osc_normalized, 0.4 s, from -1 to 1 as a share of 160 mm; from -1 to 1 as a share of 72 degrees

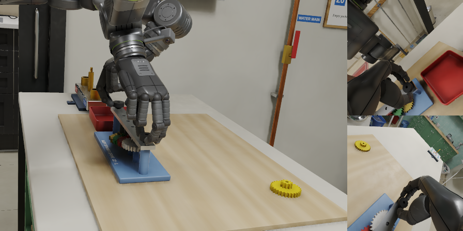R 441 -119 100, 0 0 -100, 25 -97 0, 27, tips 15 26 124, 23 68 125, 6 67 125, -10 40 66, -21 39 59. L 444 104 102, 0 1 -100, 99 -16 0, 26, tips 15 -26 124, 23 -68 125, 6 -66 125, -10 -40 66, -21 -39 60. Base. Camera 194 -827 355, 37 89 -28, 93 -36 10

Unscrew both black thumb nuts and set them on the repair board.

[-0.001, -0.001, 0.003, 0.000, 0.002, 0.183, 0.62, 0.001, 0.014, 0.001, 0.000, -0.034, 0.000, 0.000, 0.002, -0.003, 0.000, 0.000, 0.000, 0.000, 0.000, 0.000, -0.001, -0.002, 0.000, -0.001, 0.002, 0.180, 0.58, 0.000, -0.011, 0.000, 0.000, 0.023, 0.000, 0.000, 0.011, -0.002, 0.000, 0.000, 0.000, 0.000, 0.000, 0.000, 0.000, 0.000, 0.000]
